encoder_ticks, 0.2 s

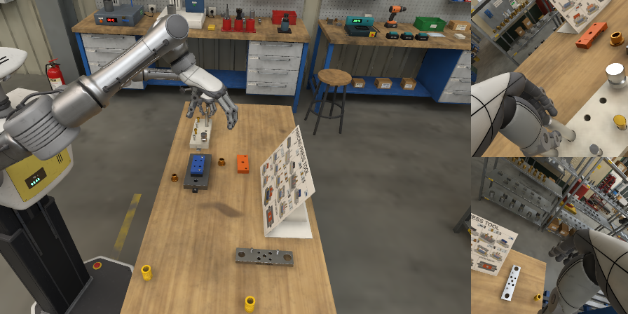R joints 121 23 -68 50 -99 92 -127, 659 130 573, 0 0 -100, 100 0 0, 104, tips 9 -10 133, 25 112 135, 7 113 135, -11 113 131. L joints -25 80 19 70 107 -52 -39, 360 848 110, 0 0 -100, -100 0 0, 23, tips 16 -32 133, 25 -71 135, 7 -71 134, -11 -43 71. Torso joints 832. Base. Camera 920 -565 1031, -20 75 -63, 96 29 3
3423,2306,1271,2617,919,3092,603,104,9,-10,133,25,112,135,7,113,135,-11,113,131,1762,2956,2267,2847,3261,1458,1600,23,16,-32,133,25,-71,135,7,-71,134,-11,-43,71,832,0,0,2048

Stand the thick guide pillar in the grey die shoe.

3423,2306,1271,2618,919,3092,603,104,9,-10,133,25,112,135,7,113,135,-11,113,131,1757,2957,2272,2850,3262,1458,1601,30,15,-27,135,26,-74,136,7,-73,135,-11,-44,71,832,0,0,2048
